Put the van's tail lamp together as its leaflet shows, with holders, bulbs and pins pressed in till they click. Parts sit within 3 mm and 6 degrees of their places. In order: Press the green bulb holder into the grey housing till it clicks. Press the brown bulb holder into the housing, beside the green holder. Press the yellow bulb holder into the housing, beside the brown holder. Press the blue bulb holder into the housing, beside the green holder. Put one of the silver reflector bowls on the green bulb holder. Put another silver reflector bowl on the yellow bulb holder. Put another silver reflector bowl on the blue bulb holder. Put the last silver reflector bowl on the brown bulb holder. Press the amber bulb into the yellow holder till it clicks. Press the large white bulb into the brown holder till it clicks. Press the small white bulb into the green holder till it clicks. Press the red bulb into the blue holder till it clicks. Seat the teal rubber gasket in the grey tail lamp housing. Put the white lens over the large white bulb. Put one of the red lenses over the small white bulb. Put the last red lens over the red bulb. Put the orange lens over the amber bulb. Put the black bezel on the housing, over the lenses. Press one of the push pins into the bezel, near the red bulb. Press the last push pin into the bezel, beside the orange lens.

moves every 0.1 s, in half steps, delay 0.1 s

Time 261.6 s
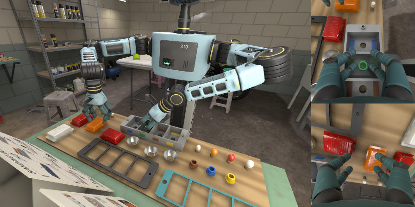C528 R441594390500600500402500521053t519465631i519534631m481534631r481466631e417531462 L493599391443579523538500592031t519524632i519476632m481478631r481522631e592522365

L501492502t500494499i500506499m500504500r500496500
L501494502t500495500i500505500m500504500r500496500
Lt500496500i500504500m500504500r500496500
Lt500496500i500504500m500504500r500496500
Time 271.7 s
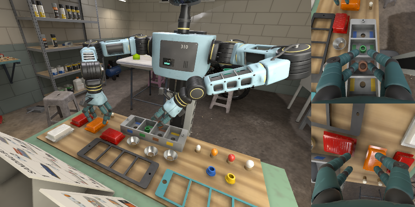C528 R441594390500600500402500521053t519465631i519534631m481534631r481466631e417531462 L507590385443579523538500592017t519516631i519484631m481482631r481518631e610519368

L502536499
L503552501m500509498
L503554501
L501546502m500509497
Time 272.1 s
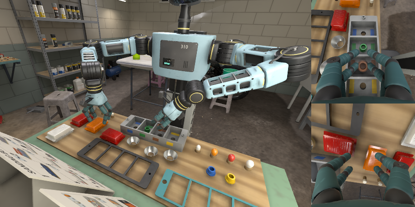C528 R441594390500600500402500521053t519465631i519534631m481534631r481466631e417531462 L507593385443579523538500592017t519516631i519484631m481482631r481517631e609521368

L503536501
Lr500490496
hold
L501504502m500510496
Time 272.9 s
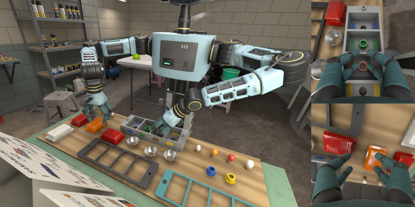C528 R441594390500600500402500521053t519465631i519534631m481534631r481466631e417531462 L507601385443579523538500592017t519516631i519484631m481482631r481517631e608525367

L501502502
L501504502t500505500i500495500m500506497r500495498
Lt500507500i500493500m500503497r500498498
Lm500502497r500499498
Lm500501498r500499499
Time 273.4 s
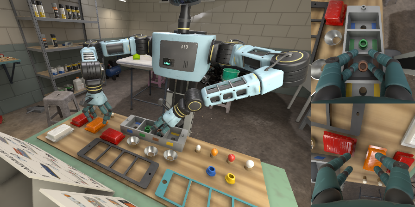C528 R441594390500600500402500521053t519465631i519534631m481534631r481466631e417531462 L507602385443579523538500592024t519520631i519480631m481482630r481518630e608525367

Lm500501499r500500499
Lm500499500r500501500
Lt500502500r500501500
Lt500502501i500498501m500498501r500502501
Lm500497501r500502501
Lm500497502r500503501
Lt499502501i500497501m500497501
L501496502
L501486502e499490498
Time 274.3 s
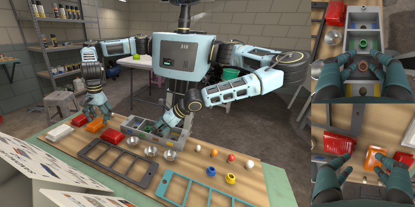C528 R441594390500600500402500521053t519465631i519534631m481534631r481466631e417531462 L507602385443578523538500592029t519523631i519478631m481478631r481522631e608525367

L501478502e498486501
L501474502i500501499e503486501
L504478503t500493499i500507499m500505500r500496500e501490502
L503484501
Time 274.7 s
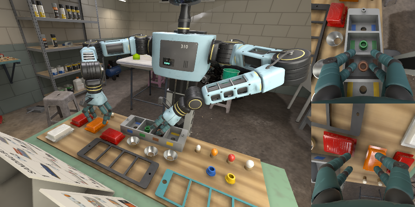C528 R441594390500600500402500521053t519465631i519534631m481534631r481466631e417531462 L507599385443579523538500592033t518524632i519476632m481477631r481522631e608523367

L503490501t501493499r500496500
L503494501t501495500i500505500m500505500r500496500
Lt500495500i500505500m500505500r500496500
L501496502t500495500r500496500
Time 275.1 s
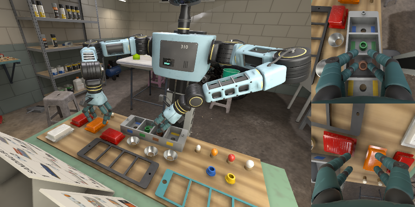C528 R441594390500600500402500521053t519465631i519534631m481534631r481466631e417531462 L508597385443579523538500592018t519516631i519482631m481482631r481518631e609522368

Lt500495500i500505500m500505500r500496500
Li500505500m500505500r500496500
L501500502r500496500
Lt500498499i500502499m500502499r500498499
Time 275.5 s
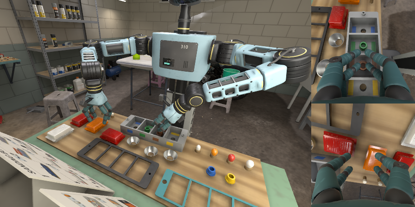C528 R441594390500600500402500521053t519465631i519534631m481534631r481466631e417531462 L508597385443579523538500592006t519510631i519488631m481488631r481513631e609522368

L501502502t500495498i500507497m500507497r500493497
L501502502t500501500i500501500m500501500r500498500
L501506502t500502501i500499501m500499501r500500501
L501508502
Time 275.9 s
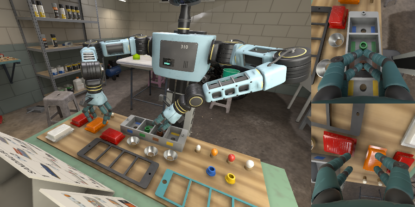C528 R441594390500600500402500521053t519465631i519534631m481534631r481466631e417531462 L507597385443579523538500592000t519507630i519492630m481493629r481508629e609522368

L502512504
L502514504
L504518503r500500501
L503522501
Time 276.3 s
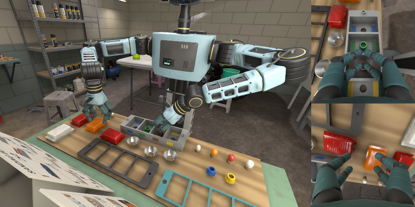C528 R441594390500600500402500521053t519465631i519534631m481534631r481466631e417531462 L507598385443579523538501592003t519510631i519490631m481491631r481510630e608523368

L503522501
L503520501r500501501
hold
Lm500500501
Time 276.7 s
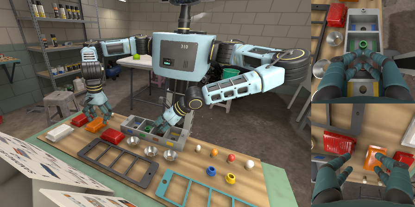C528 R441594390500600500402500521053t519465631i519534631m481534631r481466631e417531462 L508599385443579523538501592003t519510631i519490631m481490631r481509630e608523367

hold
Lr500502502
hold
L503508501
L503500501t500505500i500495500m500494501r500507502
L501488502t500515500i500485500m500482501r500520501
L504472500m500479501r500523501
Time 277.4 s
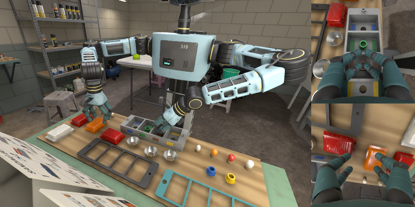C528 R441594390500600500402500521053t519465631i519534631m481534631r481466631e417531462 L508599385443579523538501592009t519513631i519488631m481489631r481510631e608523367

L518450487500496500500t500509500m500488500r500518500
L537436471500490500500m500497499r500503499
L560448449500484500500m500502499r500497499
L578470432500480500500r500495499e589496542
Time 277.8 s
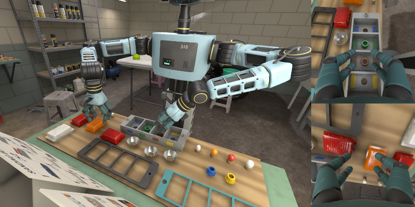C528 R441594390500600500402500521053t519465631i519534631m481534631r481466631e417531462 L510593382443579522536500593032t519524631i519476631m481473632r481529632e613521369

L589488418500478500500r500497500e587502547
L594498413502476499500
L596500412502476499500
L596500412500476500500
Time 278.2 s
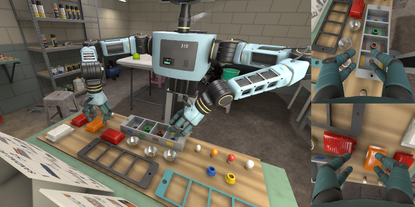C528 R441594390500600500402500521053t519465631i519534631m481534631r481466631e417530462 L525589368440579514523500597033t519525631i519476631m481475631r481525631e627521377

L597500414500476500500
L596500412499476498500
L596500412499476498500
L596500412499476498500
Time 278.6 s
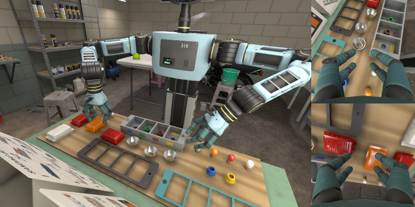C528 R441594390500600500402500521053t519465631i519534631m481534631r481466631e417530462 L541589353438578506509500600033t519525631i519475631m481475631r481525631e638523386

L596500412500474500500
L595500415500474500500
L587502423499476498500
L575504434499480498500
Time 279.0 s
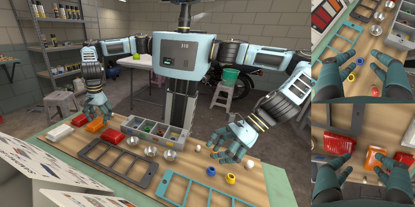C528 R441594390500600500402500521053t519465631i519534631m481534631r481466631e417530462 L557589338438578497495500600033t519525631i519475631m481475631r481525631e643524391

L551512454499486498500
L529518473
L513516490
R499500503
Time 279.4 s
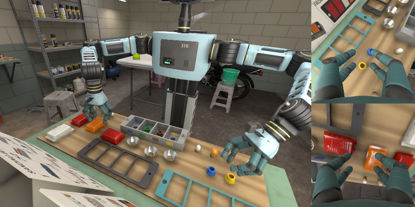C528 R441594390500600500402500521053t519465631i519534631m481534631r481466631e417530462 L565591330439579492487500599033t519525631i519475631m481475631r481525631e644525392

hold
hold
hold
L498514501
L498530501
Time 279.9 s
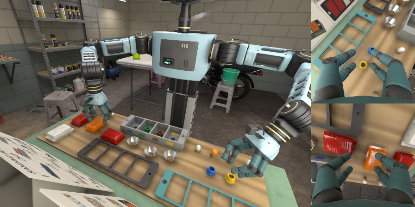C528 R441594390500600500402500521053t519465631i519534631m481534631r481466631e417530462 L566592329439579492487500599033t519525631i519475631m481475631r481525631e643525392

L499546503
L499554503
L499546503
L499536503
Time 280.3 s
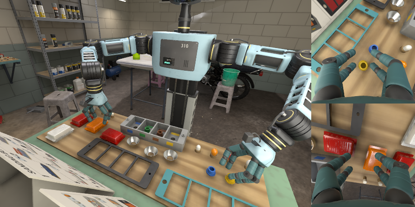C528 R441594390500600500402500521053t519465631i519534631m481534631r481466631e417530462 L565600329439579492487500599033t519525631i519475631m481475631r481525631e642526390

hold
hold
hold
L502500504t500495500i500505500m500505500r500495500
hold
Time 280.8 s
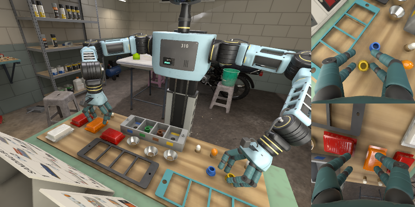C528 R441594390500600500402500521053t519465631i519534631m481534631r481466631e417530462 L565603329439579492487500599033t519525631i519475631m481475631r481525631e641527389

Lt500495500m500505500r500494500
L499498503t500496500i500505500m500505500r500495500
Lt500497499i500504499m500504499r500495499
Lt500494498i500509497m500509497r500491497
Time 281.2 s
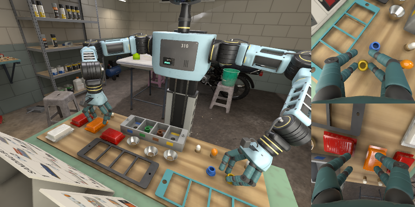C528 R441594390500600500402500521053t519465631i519534631m481534631r481466631e417530462 L566603329439579492487500599023t519519631i519480631m481480631r481520631e641527389

Lt500492497i500511496m500512495r500487495
Lm500512496
Lt500497499r500489496
Lt500506503i500492504m500501501r500500501
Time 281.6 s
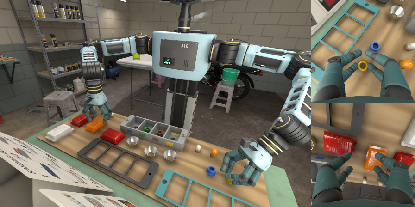C528 R441594390500600500402500521053t519465631i519534631m481534631r481466631e417530462 L566603329439579492487500599004t519511629i519491628m481482630r481517631e641527389

Li500491504m500502501
Lt500505502
Lr500498500
Lm500503499r500497499
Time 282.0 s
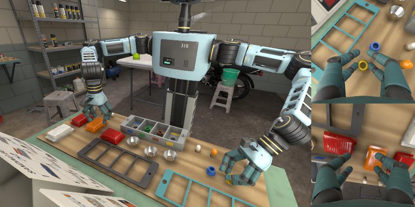C528 R441594390500600500402500521053t519465631i519534631m481534631r481466631e417530462 L566603329439579492487500599016t519516631i519485631m481481632r481519632e641527389

L501482502r500496499
L499460503m500504499
L494428507r500496499
L489404514
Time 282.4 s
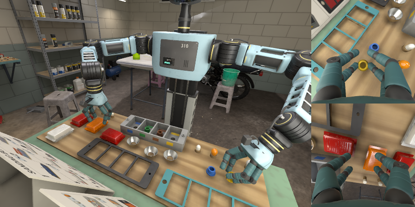C528 R441594390500600500402500521053t519465631i519534631m481534631r481466631e417530462 L565600329439579492487500599017t519517631i519483631m481482632r481519632e642526390

L469412537500508500500m500504499r500495498
L446436563500520500500m500505499
L427466584500528500500r500495498
L418486594500532500500m500505498r500495498
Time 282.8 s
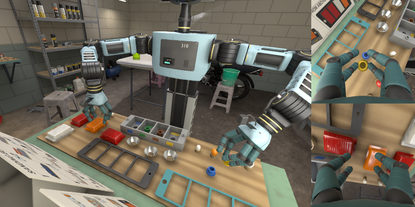C528 R441594390500600500402500521053t519465631i519534631m481534631r481466631e417530462 L560587336439579495493501600017t519517631i519483631m481482632r481518631e644525393

L414496598501532502500m500506498
L413500601501532502500r500495499
L413502601503530501500m500506498r500494499
L413502601500530500500e462494456
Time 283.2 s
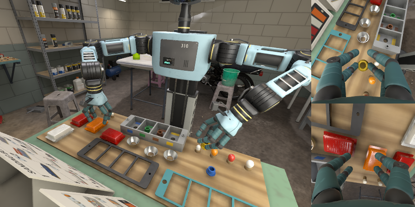C528 R441594390500600500402500521053t519465631i519534631m481534631r481466631e417530462 L545586352439579506511501599017t519517631i519483631m481482632r481518631e642525390

L413502601500530500500m500507498e454492451
L415502600501532502500e446492446
L422502592501530502500m500507497r500493498
L432506581501526502500
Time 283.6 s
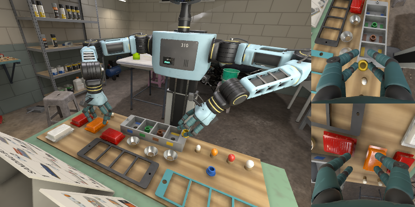C528 R441594390500600500402500521053t519465631i519534631m481534631r481466631e417530462 L531587369441579517528500596017t519517631i519483631m481482632r481518632e635524383

L451512559500518500500
L472518538
L487516519m500507498r500492497
L495508509501502502500
